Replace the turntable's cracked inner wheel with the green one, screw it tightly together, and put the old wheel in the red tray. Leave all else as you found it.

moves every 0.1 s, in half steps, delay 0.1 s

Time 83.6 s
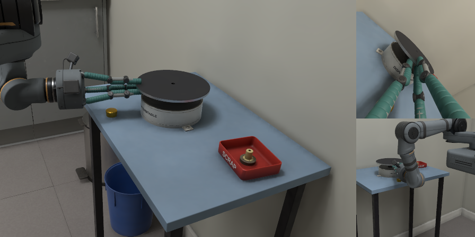C529 R480599466597499524499400500015e403542461

hold
R500498500
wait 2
R500502500
R500508500
R502510500
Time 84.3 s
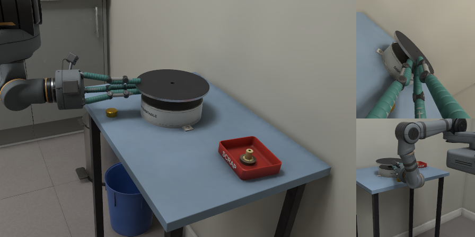C529 R480600466597499524499400499015e403543461

R502508498
R500508498
R500508500
R500510500
R502510500
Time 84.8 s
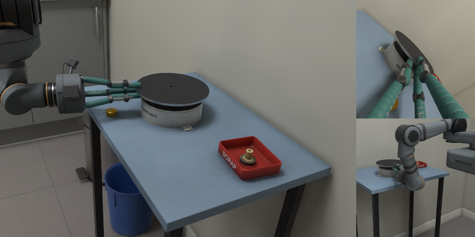C529 R480602466597499524499400499015e403546461

R500508500
R500508500
hold
hold
hold
